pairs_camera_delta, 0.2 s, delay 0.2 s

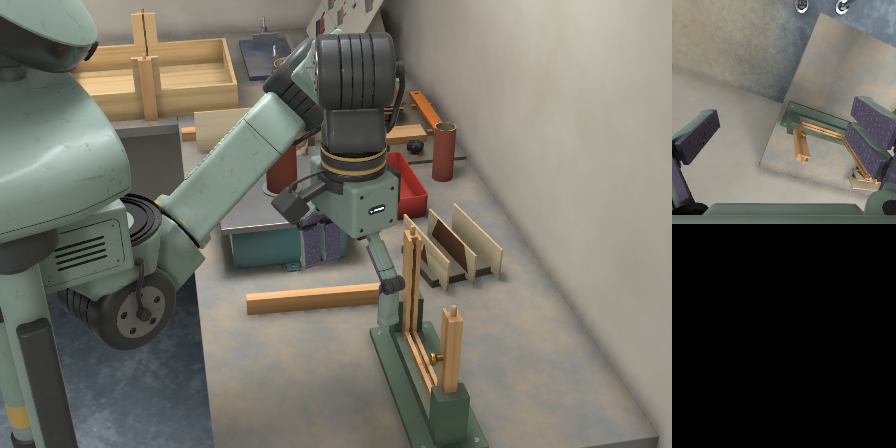R 17 70 947, 0 85 52, -52 -44 73, 119. Base. Camera 889, 0 -85 -52

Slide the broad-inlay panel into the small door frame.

position x=+52 y=-13 z=+75 rotation rx=+0.2 ry=-6.7 rz=-3.9 grip=-52 | base forward=+0 left=+0 turn_left=+0.0
